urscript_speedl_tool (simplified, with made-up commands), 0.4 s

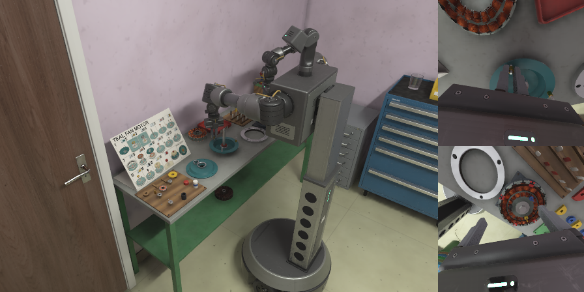R 308 937 1940, 0 100 0, -18 0 98, 110. L -32 1070 1737, 0 100 0, 96 0 27, 11. Base. Camera 1121, 0 55 84, 100 0 0

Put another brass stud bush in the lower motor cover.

right: speedl(in_tool([0.000, 0.000, 0.000, 0.00, 0.00, 0.00]), a=5)
right: rq_move(0)
left: speedl(in_tool([-0.001, -0.001, 0.024, 0.00, 0.00, 0.00]), a=5)
left: rq_move(237)
set_base([0.000, 0.000, 0.000])
